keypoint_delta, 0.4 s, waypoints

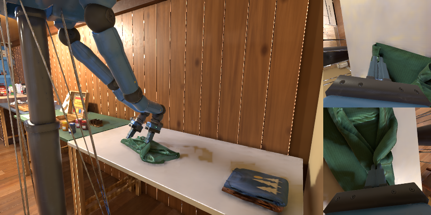R -87 426 1117, -34 91 -24, -74 -42 -53, 4. L -238 445 1247, -52 77 -37, 62 64 45, 5. Base. Camera 482, 0 17 98, 100 0 0

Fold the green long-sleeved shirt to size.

R500500500496497498503501502 L499501499496496498502501502 B500500500
